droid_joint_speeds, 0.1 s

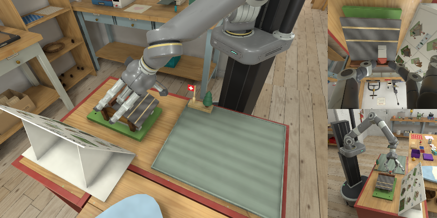R joints -62 50 -58 97 -3 47 -29, 689 78 183, 34 -48 -80, 85 52 5, 31, tips 0 -29 176, 30 124 158, 0 26 178, -30 123 158. Torso joints 752. Camera 817 610 633, -32 -62 -71, -86 51 -5

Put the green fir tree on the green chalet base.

[-0.03, -0.15, 0.00, 0.07, -0.02, 0.05, -0.06, 0.77, 0.000, -0.047, -0.003, 0.000, 0.000, 0.000, 0.000, 0.052, 0.000, 0.000, 0.000, 0.000, 0.002]
